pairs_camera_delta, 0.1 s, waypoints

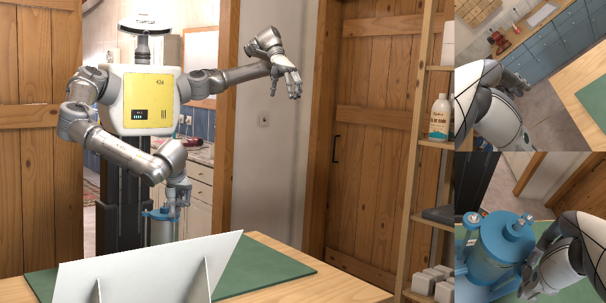R -159 197 1481, -5 99 15, 21 -14 97, 0, tips 18 40 122, 19 63 123, 7 49 68, -11 46 60. L 198 -209 1770, -4 99 16, -56 -16 81, 104, tips 9 10 133, 25 -112 135, 7 -113 135, -11 -113 131. Base. Camera 626, 4 -99 -16

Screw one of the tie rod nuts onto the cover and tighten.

R: position x=-1 y=+3 z=-1 rotation rx=-0.4 ry=+16.3 rz=+2.2 grip=+1 thumb thumb_x=-1 thumb_y=+3 thumb_z=-1 index index_x=+1 index_y=-4 index_z=-2 middle middle_x=+0 middle_y=+0 middle_z=+2 ring ring_x=+0 ring_y=-1 ring_z=+1 | L: position x=+1 y=+0 z=+0 rotation rx=+0.0 ry=+0.0 rz=-0.1 | base forward=+0 left=+0 turn_left=+0.0
